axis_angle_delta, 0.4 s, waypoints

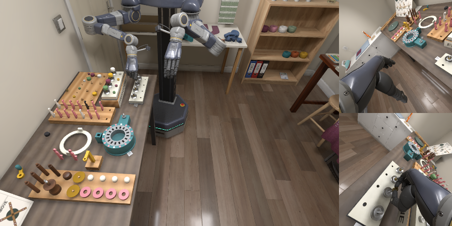R 469 -46 923, 0 0 -100, 95 32 0, 2, tips 17 34 106, 18 57 108, 6 45 64, -10 42 58, -22 41 52. L 559 204 1097, 0 0 -100, -100 0 0, 96, tips 15 12 123, 21 -106 124, 4 -106 125, -13 -107 122, -28 -104 102. Base. Camera 1361 421 1629, -67 -18 -72, -27 96 1

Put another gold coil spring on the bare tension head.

right position: 0.0 0.0 -0.2; rotation: 0.11 -0.85 -0.51 0.1; gripper: 0.0; thumb: 0.0 0.2 -0.1; index: 0.1 -0.4 -0.2; middle: 0.0 0.0 0.0; ring: 0.0 0.0 0.0; little: 0.1 0.0 0.0
left position: 0.0 0.0 0.0
base: 0.0 0.0 0.0
